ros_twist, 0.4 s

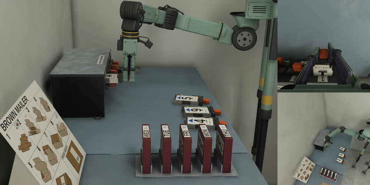R 644 440 147, 5 1 -100, -28 96 0, 23. Base. Camera 265 1783 549, 23 -92 -32, -97 -24 0

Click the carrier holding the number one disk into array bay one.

twist: {linear: {x: 0.117, y: 0.031, z: 0.005}, angular: {x: 0.00, y: 0.00, z: 0.00}}
gripper: {position: 0.012}
cmd_vel: {linear: {x: -0.001, y: 0.000}, angular: {z: 0.000}}
